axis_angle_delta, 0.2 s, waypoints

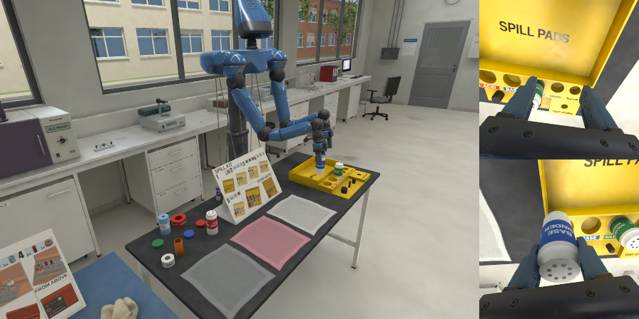R 587 -31 180, 21 3 -98, -15 99 0, 52. L 515 193 182, 20 0 -98, 0 100 0, 66. Base. Camera 1233 -1433 832, -63 67 -39, 74 67 -3

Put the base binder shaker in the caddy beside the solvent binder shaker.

right position: 1.6 2.5 -0.2; rotation: 0.57 -0.81 -0.09 0.2; gripper: 4.6
left position: -4.5 -0.5 -0.2; rotation: -0.15 0.99 0.00 1.1
base: 0.0 0.0 0.0
